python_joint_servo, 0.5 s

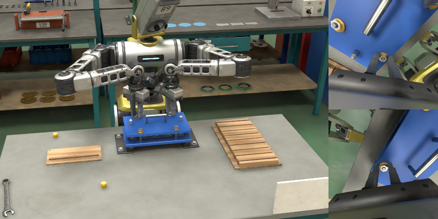R joints 87 32 -85 138 91 -94 -29, 254 -82 109, 0 0 -100, 72 70 0, 26. L joints 95 29 -92 136 94 -87 43, 254 68 109, 0 0 -100, -90 -44 0, 26. Torso joints 405. Base. Camera 1961 -243 1002, -88 14 -45, 16 99 1
right.servo_j([1.518, 0.564, -1.481, 2.408, 1.586, -1.645, -0.502])
right.gripper.move(0.026)
left.servo_j([1.656, 0.507, -1.605, 2.374, 1.632, -1.521, 0.746])
left.gripper.move(0.026)
torso.move(0.405)
base.move(0.000, 0.000, 0.000)

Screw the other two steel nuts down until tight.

right.servo_j([1.524, 0.561, -1.477, 2.407, 1.595, -1.648, -1.623])
left.servo_j([1.689, 0.509, -1.626, 2.377, 1.644, -1.495, 1.869])
torso.move(0.402)
